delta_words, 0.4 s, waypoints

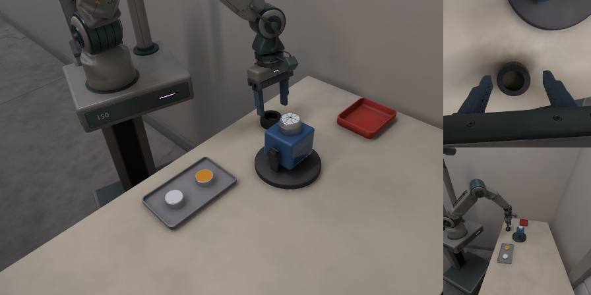R 94 566 807, 6 99 -11, -83 -1 -56, 69. Camera 637, -5 66 75, 100 7 0

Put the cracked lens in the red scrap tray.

R right 7 up 69 near 66 tipnear 22 cw 5 tipright 12
